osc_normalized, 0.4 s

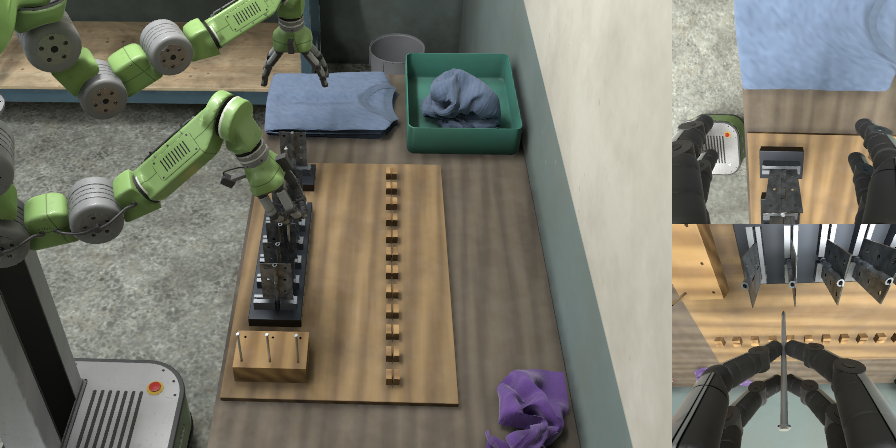R 594 -65 258, 43 0 -91, 0 100 0, 1, tips 18 -8 147, 18 9 147, -18 6 146, -18 -7 146. L 549 479 217, 0 7 -100, 100 0 0, 126, tips 19 74 146, 18 -74 147, -18 -74 146, -18 74 147. Base. Camera 751 -1300 1369, -4 73 -68, 100 5 -2

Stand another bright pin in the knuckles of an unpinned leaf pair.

[-0.110, 0.554, -0.010, 0.000, 0.000, 0.000, 1.00, 0.000, 0.000, 0.000, 0.000, 0.000, 0.000, 0.000, 0.000, 0.000, 0.000, 0.000, 0.000, 0.000, 0.000, 0.000, 0.000, 0.000, 0.000, -1.00, 0.000, 0.000, 0.000, 0.000, 0.000, 0.000, 0.000, 0.000, 0.000, 0.000, 0.000, 0.000, 0.000, 0.000, 0.000]
